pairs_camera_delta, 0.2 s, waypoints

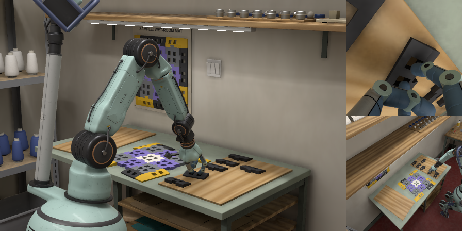R 89 237 2129, 20 81 55, 44 -58 69, 29, tips 0 29 103, 17 10 147, -17 10 147. Base. Camera 749, 0 -97 -23

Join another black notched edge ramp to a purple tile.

position x=+0 y=+7 z=+2 grip=-1 thumb thumb_x=+0 thumb_y=+0 thumb_z=-1 index index_x=+0 index_y=+0 index_z=+0 middle middle_x=+0 middle_y=+0 middle_z=+0 | base forward=+0 left=+0 turn_left=+0.0
